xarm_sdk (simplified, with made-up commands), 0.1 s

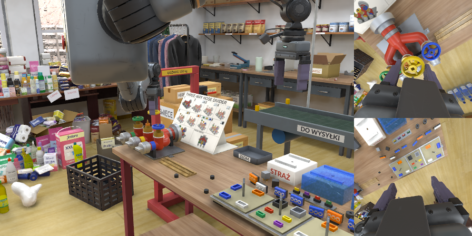R 529 -78 453, 0 0 -100, 0 -100 0, 94. L 315 681 222, 0 0 -100, -47 -88 0, 60. Base. Camera -109 -877 606, 32 91 -25, 94 -34 -2
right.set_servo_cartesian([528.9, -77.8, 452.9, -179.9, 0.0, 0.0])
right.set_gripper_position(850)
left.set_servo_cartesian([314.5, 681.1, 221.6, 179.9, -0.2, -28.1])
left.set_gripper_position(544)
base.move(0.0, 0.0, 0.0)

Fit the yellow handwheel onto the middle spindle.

right.set_servo_cartesian([529.1, -77.6, 452.9, -180.0, 0.0, 0.0])
left.set_servo_cartesian([291.6, 710.4, 212.6, 179.9, -0.2, -27.6])
left.set_gripper_position(454)
base.move(0.0, 0.1, 0.0)
